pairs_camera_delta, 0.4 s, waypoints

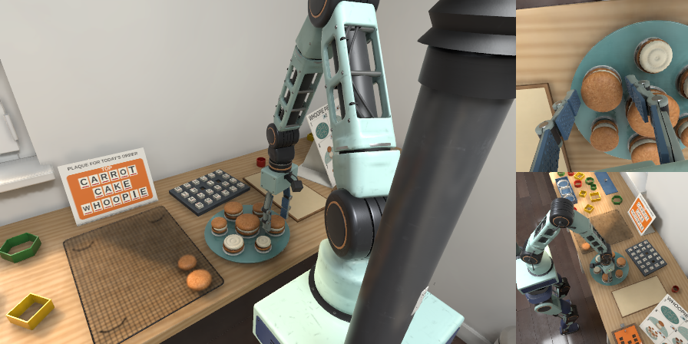R 55 142 929, -3 85 52, -69 35 -63, 70. Base. Camera 647, 3 -86 -50

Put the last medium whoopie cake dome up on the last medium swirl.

position x=+1 y=-9 z=-6 rotation rx=-0.1 ry=+0.0 rz=+0.0 | base forward=+0 left=+0 turn_left=+0.0
